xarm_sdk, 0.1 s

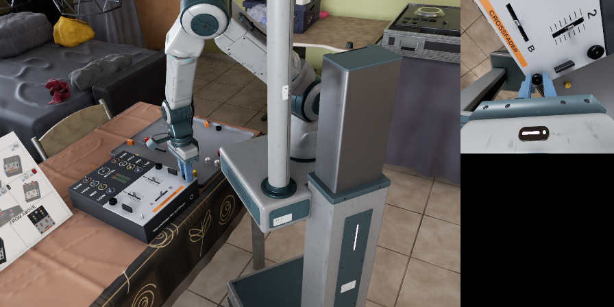R 200 320 93, -1 0 -100, 98 20 -1, 21. Base. Camera -800 528 842, 78 -28 -56, -37 -93 -6
arm.set_servo_cartesian([199.9, 319.7, 92.7, -179.6, -0.3, 101.8])
arm.set_gripper_position(165)
base.move(0.0, 0.0, 0.0)

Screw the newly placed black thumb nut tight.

arm.set_servo_cartesian([201.1, 319.8, 93.5, -179.7, -0.3, 74.3])
arm.set_gripper_position(0)
base.move(0.0, 0.1, 0.0)
